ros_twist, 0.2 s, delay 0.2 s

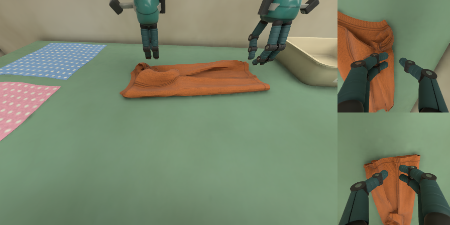R 558 -266 69, -8 -1 -100, -99 -8 8, 24, tips 0 -21 145, 12 20 146, -12 20 147. L 589 52 76, 25 2 -97, 97 6 25, 24, tips 0 21 146, 12 -20 146, -12 -20 147. Base. Head 0 49. Camera 186 0 235, 66 0 -75, 0 -100 0

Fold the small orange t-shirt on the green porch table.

right_twist: {linear: {x: 0.057, y: 0.011, z: 0.020}, angular: {x: 0.04, y: -0.19, z: 0.00}}
right_gripper: {position: 0.024}
right_thumb: {thumb_x: 0.000, thumb_y: 0.000, thumb_z: 0.000}
right_index: {index_x: 0.000, index_y: 0.000, index_z: 0.000}
right_middle: {middle_x: 0.000, middle_y: 0.000, middle_z: 0.000}
left_twist: {linear: {x: -0.034, y: 0.036, z: 0.024}, angular: {x: 0.00, y: 0.07, z: 0.00}}
left_gripper: {position: 0.024}
left_thumb: {thumb_x: 0.000, thumb_y: 0.000, thumb_z: 0.000}
left_index: {index_x: 0.000, index_y: 0.000, index_z: 0.000}
left_middle: {middle_x: 0.000, middle_y: 0.000, middle_z: 0.000}
cmd_vel: {linear: {x: 0.000, y: 0.000}, angular: {z: 0.00}}
head: {pan: 0.00, tilt: 0.00}
